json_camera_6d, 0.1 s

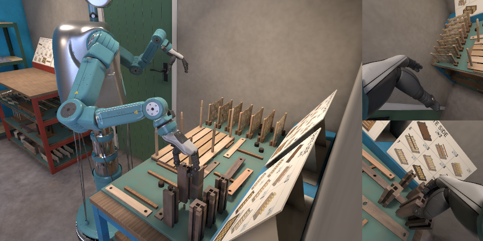R 14 159 766, -2 91 42, 83 25 -50, 31, tips 15 22 124, 21 68 126, 4 69 125. L -22 -292 1397, -2 91 42, -93 15 -35, 96, tips 15 12 123, 21 -106 124, 4 -106 125. Base. Camera 655, 2 -90 -43
{"right": {"position": [0.014, 0.159, 0.766], "rotation": [0.554, -0.342, 0.759, 0.832, 0.247, -0.497], "gripper": 0.031, "thumb": [0.015, 0.022, 0.124], "index": [0.021, 0.068, 0.126], "middle": [0.004, 0.069, 0.125]}, "left": {"position": [-0.022, -0.292, 1.397], "rotation": [0.378, 0.397, -0.836, -0.926, 0.146, -0.349], "gripper": 0.096, "thumb": [0.015, 0.012, 0.123], "index": [0.021, -0.106, 0.124], "middle": [0.004, -0.106, 0.125]}, "base": [0.000, 0.000, 0.000]}

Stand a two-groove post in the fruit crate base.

{"right": {"position": [0.014, 0.128, 0.751], "rotation": [0.425, -0.375, 0.824, 0.905, 0.193, -0.379], "gripper": 0.017, "thumb": [0.016, 0.035, 0.122], "index": [0.020, 0.059, 0.124], "middle": [0.004, 0.065, 0.124]}, "left": {"position": [-0.022, -0.292, 1.397], "rotation": [0.378, 0.398, -0.836, -0.926, 0.146, -0.349], "gripper": 0.096, "thumb": [0.015, 0.012, 0.123], "index": [0.021, -0.106, 0.124], "middle": [0.004, -0.106, 0.125]}, "base": [0.000, 0.000, 0.000]}
